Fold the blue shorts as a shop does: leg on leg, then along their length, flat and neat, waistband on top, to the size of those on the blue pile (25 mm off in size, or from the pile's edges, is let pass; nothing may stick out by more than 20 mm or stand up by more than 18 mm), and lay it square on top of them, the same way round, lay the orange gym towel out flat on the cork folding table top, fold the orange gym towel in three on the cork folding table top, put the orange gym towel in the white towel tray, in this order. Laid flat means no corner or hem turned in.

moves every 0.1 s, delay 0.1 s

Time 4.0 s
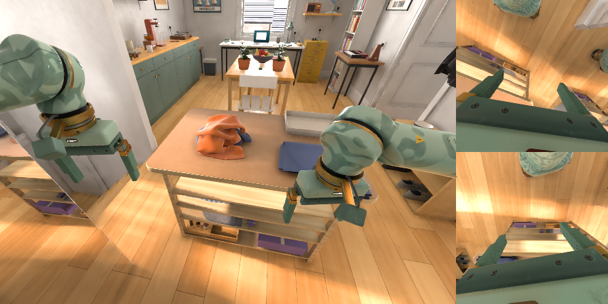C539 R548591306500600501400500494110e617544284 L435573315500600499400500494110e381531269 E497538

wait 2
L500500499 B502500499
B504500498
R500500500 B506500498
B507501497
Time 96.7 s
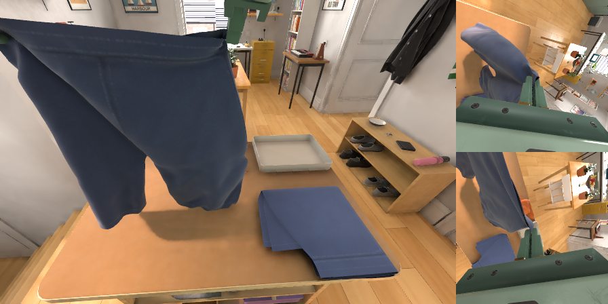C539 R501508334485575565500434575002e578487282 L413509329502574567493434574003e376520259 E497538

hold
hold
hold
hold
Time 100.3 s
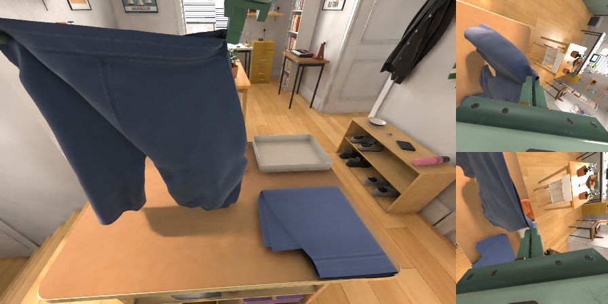C539 R501508334485575565500434575002e578487282 L413509329502574567493434574003e376520259 E497538

hold
hold
hold
hold
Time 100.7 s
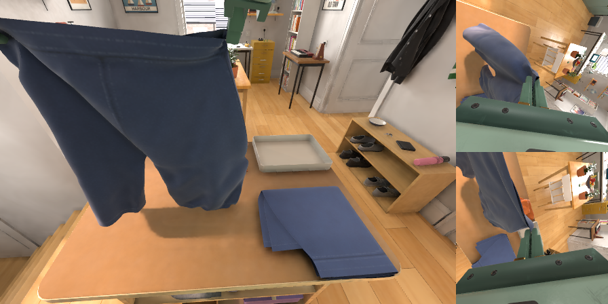C539 R501508334485575565500434575002e578487282 L413509329502574567493434574003e376520259 E497538

hold
hold
hold
hold
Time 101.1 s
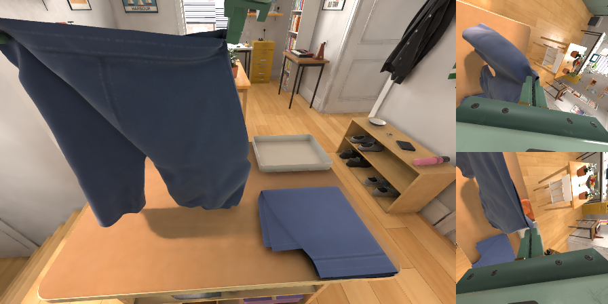C539 R501508334485575565500434575002e578487282 L413509329502574567493434574003e376520259 E497538

hold
hold
hold
hold
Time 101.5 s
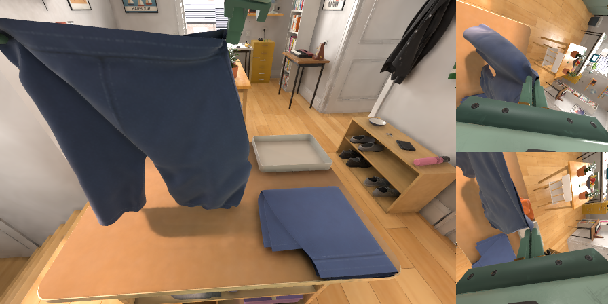C539 R501508334485575565500434575002e578487282 L413509329502574567493434574003e376520259 E497538

hold
hold
hold
hold
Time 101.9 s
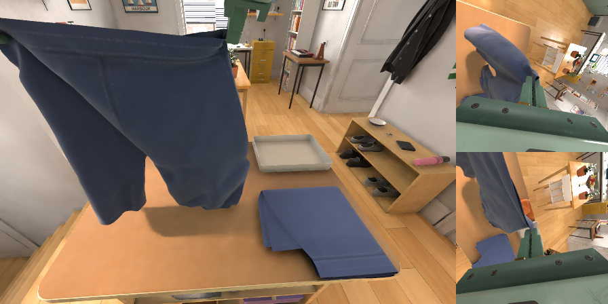C539 R501508334485575565500434575002e578487282 L413509329502574567493434574003e376520259 E497538

hold
hold
hold
hold
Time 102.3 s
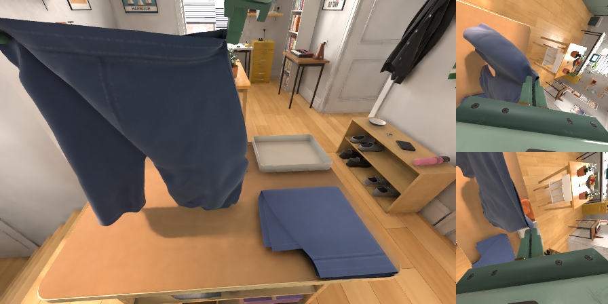C539 R501508334485575565500434575002e578487282 L413509329502574567493434574003e376520259 E497538

hold
hold
hold
hold
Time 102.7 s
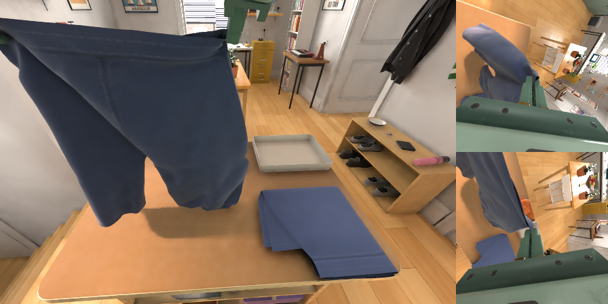C539 R501508334485575565500434575002e578487282 L413509329502574567493434574003e376520259 E497538

hold
hold
hold
hold
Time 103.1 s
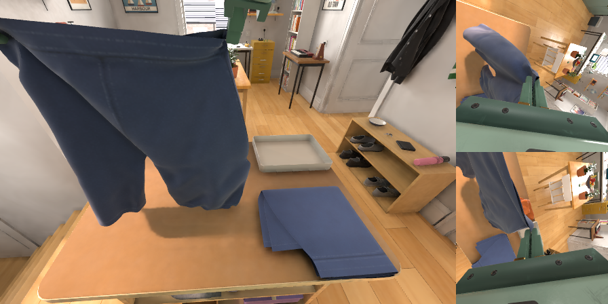C539 R501508334485575565500434575002e578487282 L413509329502574567493434574003e376520259 E497538

hold
hold
R503499498499500500500 L503499498499500500500
R507500497497500499500 L507501497497500501500
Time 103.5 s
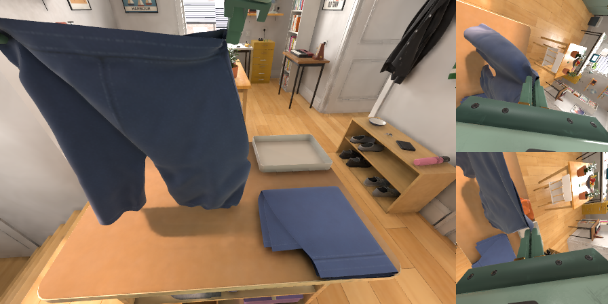C539 R501508333485575565500435576002e578487282 L413509329502575567493434575003e376520259 E497538

R513500496494501498500 L513502496494500501500
R516500495492501498500 L517503495492500500500
R518500495491500497500 L518504495491500501500
R519500495491500497500 L519504495490500501500
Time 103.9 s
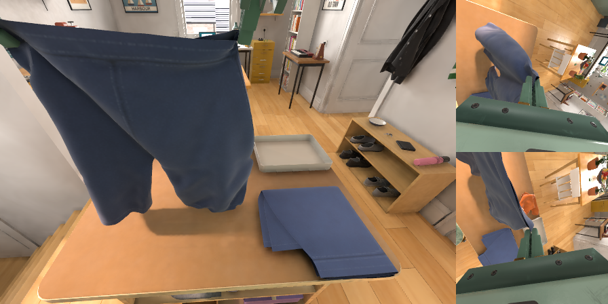C539 R507509332487581557498442582002e580486281 L419510327501581559494441581003e379517261 E497538

R519500494490501497500 L519504494490500501500
R519500494490501497500 L519504494490500501500
R518500494490500497500 L519504494490500501500
R518500494490500497500 L520504494490500500500e514481503
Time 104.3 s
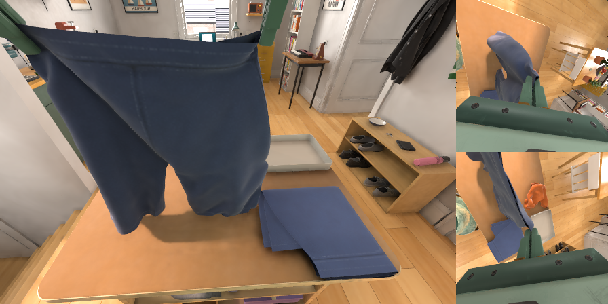C539 R515509330492589545496455589002e582486279 L427513325500589546494454589003e384510264 E497538

R519499494491501497500 L520504494490500500500e514481501
R519499494491501497500 L519503493490500501500e515482502
R517500494491500497500 L517503494491500501500e514483501
R515499495492500497500 L515503495492500500500e513485501
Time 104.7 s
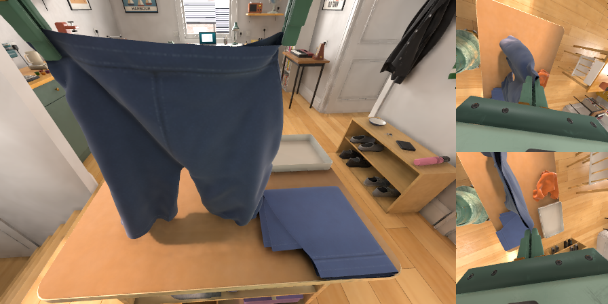C539 R523509328496595531495468595002e584485278 L436514323499595532494468595003e390502265 E497539

R511499496494500498500 L511502496494500500500e510487498
R507500497497500499500 L507500497496500500500e508487495
R503500498499500499500 L503499498e504492496
R501499499 L501499499e501497498
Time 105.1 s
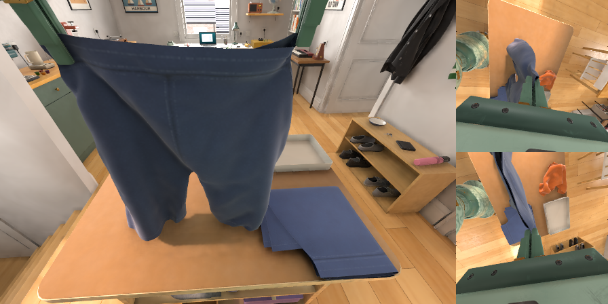C539 R528509327498597524494476597002e584484276 L440515322498597524494476597003e395495264 E497539

hold
hold
hold
hold
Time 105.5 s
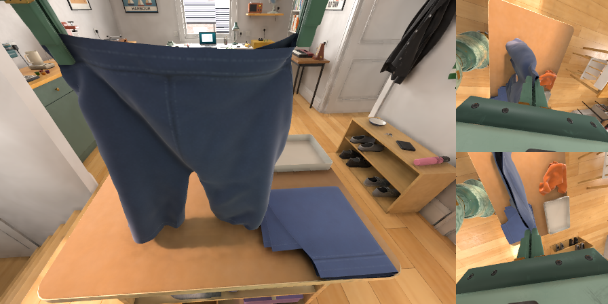C539 R528509327499597524494476597002e584484276 L440516322499597524494476597003e395495264 E497538

hold
R500500499 L500498499
hold
hold
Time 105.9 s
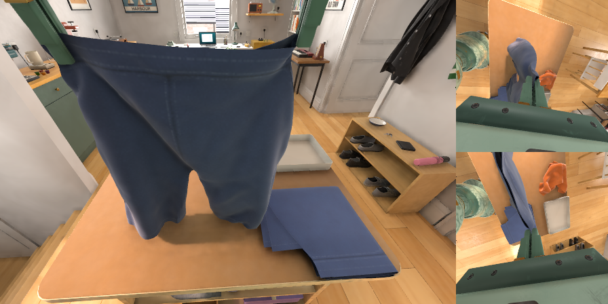C539 R528510327499597524494476597002e584484276 L440515322499597524494476597003e395495264 E497538

hold
hold
hold
hold
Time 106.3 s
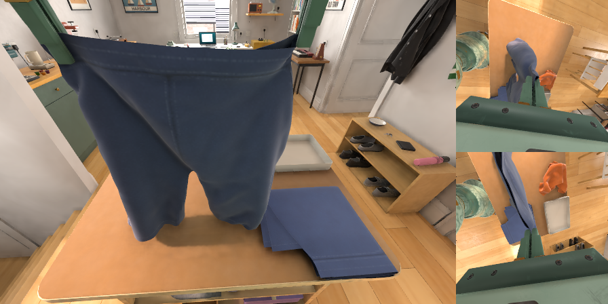C539 R528510327499597524494476597002e584484277 L440515322499597524494476597003e395495264 E497538

hold
hold
hold
hold
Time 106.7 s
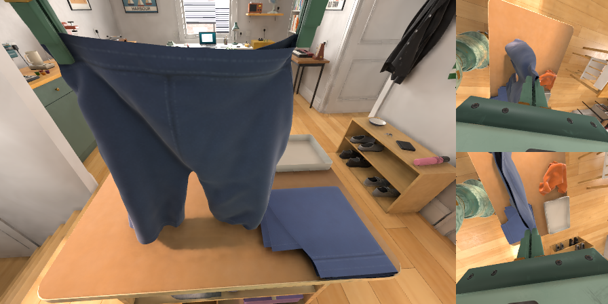C539 R528510327499597524494476597002e584484277 L440515322499597524494476597003e395495264 E497538

hold
hold
hold
hold
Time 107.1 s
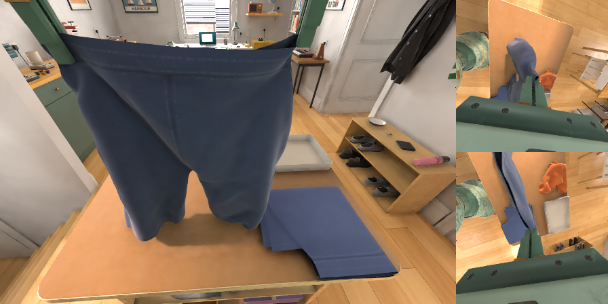C539 R528510327499597524494476597002e584484277 L440515322499597524494476597003e395495264 E497538

hold
B495501500
B484504500
R500498496 B471507500
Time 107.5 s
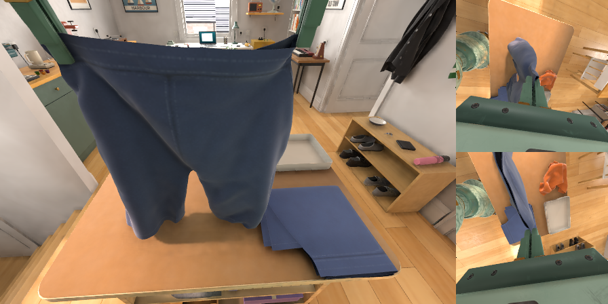C539 R528510327499597524494476597002e584484276 L440515322499597524494476597003e395494263 E497538

B460510500
B451512500
B445513499
B441514499
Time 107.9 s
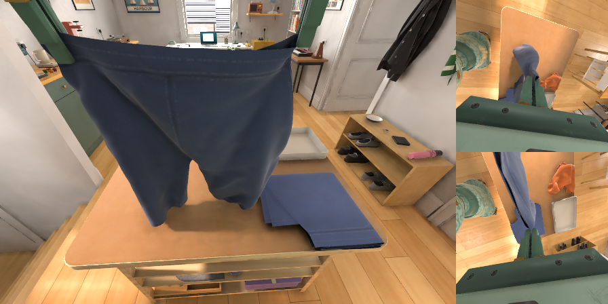C539 R528510327499597524494476597002e585484279 L440515322499597524494476597003e396495267 E497538

B442515500
L500499498 B445514500
B450512500
B459510500
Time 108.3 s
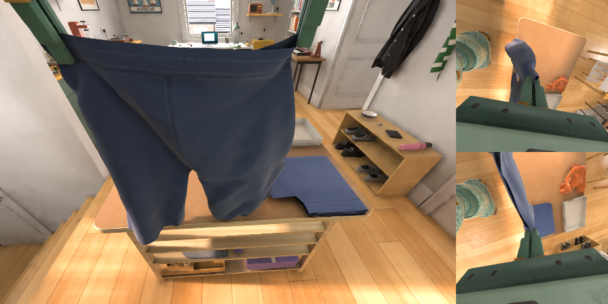C539 R528510327499597525494475597002e585484280 L440515322499597525494475597003e396495267 E497539

B471507499
B484504499
hold
hold
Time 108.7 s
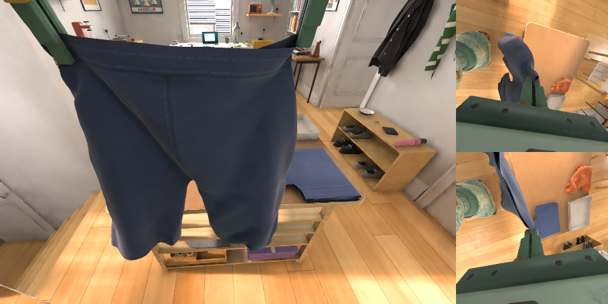C539 R528510327499597525494475597002e585484277 L440515322499597525494475597003e395495264 E497539

hold
hold
hold
hold
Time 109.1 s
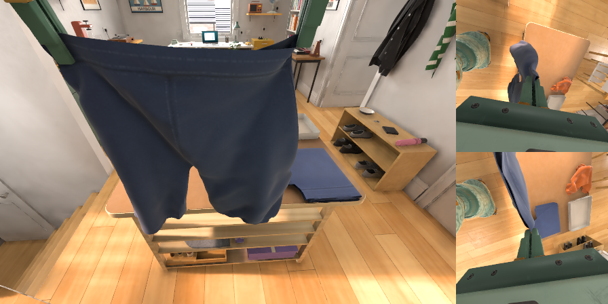C539 R528510327499597524494476597002e584484277 L440515322499597524494476597003e395495264 E497538

hold
L500500500
R500504500e500505502 L500505500e500505501
R500511500e501512504 L500512500e499509500
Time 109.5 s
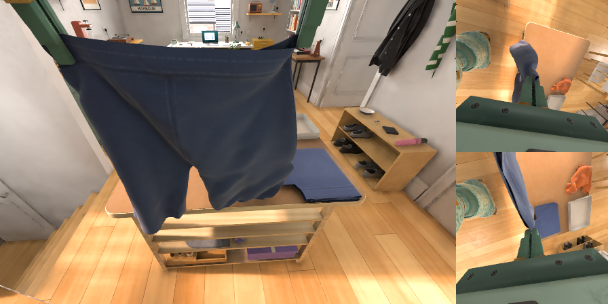C539 R528510327499597524494476597002e584484276 L440515322499597524494476597003e395495264 E497538

R500515501e502515504 L500515500e500507496
R500511499e502511502 L500510499e502498489
R501502496 L500502497e503493489
hold
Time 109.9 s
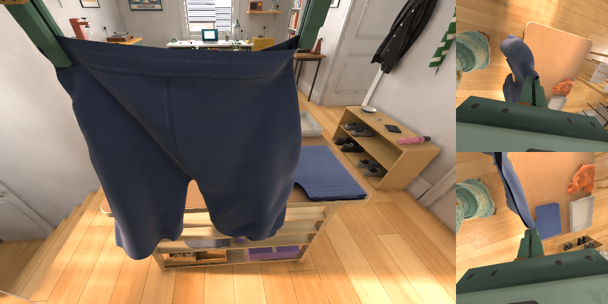C539 R528510324499597524494476597002e585483275 L440515320499597524494476597003e395491259 E497539

L500498498
L500500500
hold
hold
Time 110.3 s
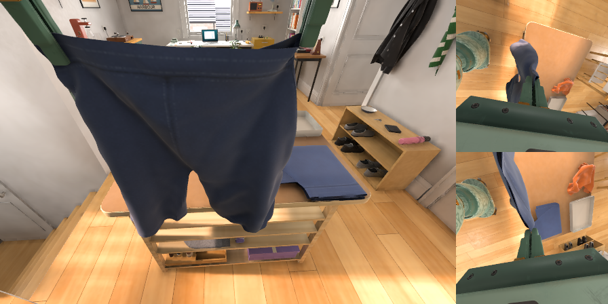C539 R528509324499597524494476597002e585484275 L440515320499597524494476597003e396490257 E497538

hold
hold
hold
hold
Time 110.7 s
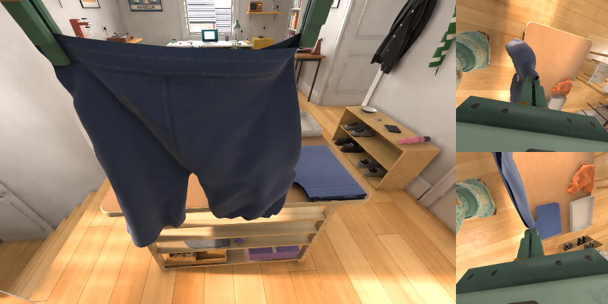C539 R528509324499597524494476597002e585484275 L440515320499597524494476597003e396490258 E497538

hold
hold
hold
hold
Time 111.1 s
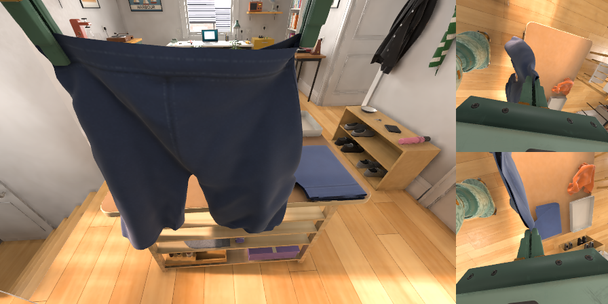C539 R528509324499597524494476597002e585484275 L440515320499597524494476597003e396490258 E497538

hold
hold
hold
hold
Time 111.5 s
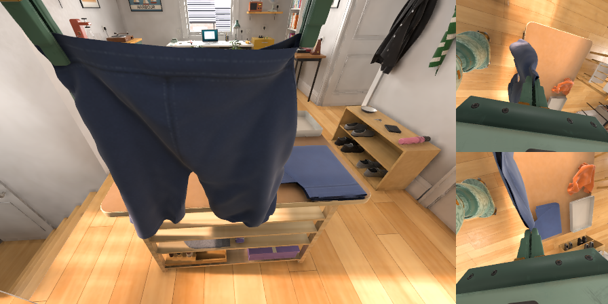C539 R528509324499597524494476597002e585484275 L440515320499597524494476597003e396490258 E497538

hold
hold
hold
hold
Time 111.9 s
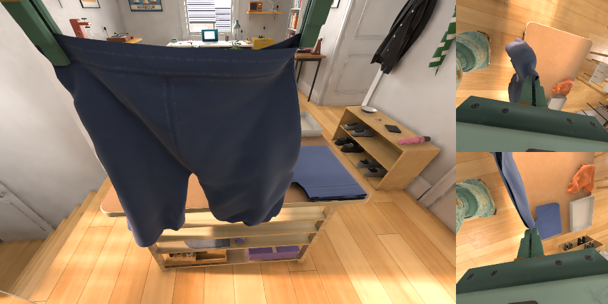C539 R528509324499597524494476597002e585484275 L440515320499597524494476597003e396490258 E497538

hold
hold
hold
hold
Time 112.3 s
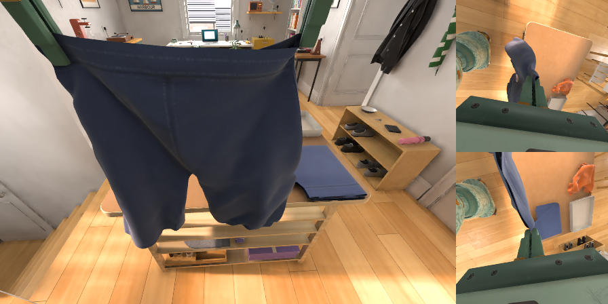C539 R528509324499597524494476597002e585484275 L440515320499597524494476597003e396490258 E497538

hold
hold
hold
hold
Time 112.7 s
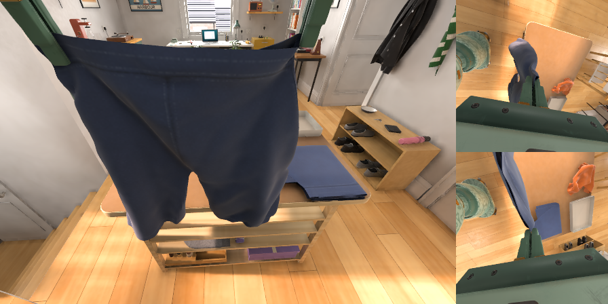C539 R528509324499597524494476597002e585484275 L440515320499597524494476597003e396490258 E497538

hold
hold
hold
hold
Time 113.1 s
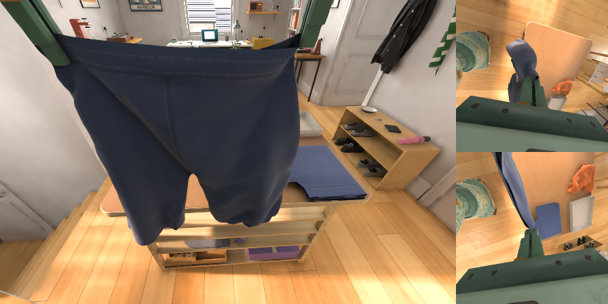C539 R528509324499597524494476597002e585484275 L440515320499597524494476597003e396490258 E497538

hold
hold
R500505500 L500505499
R500512500499500500500 L500511500
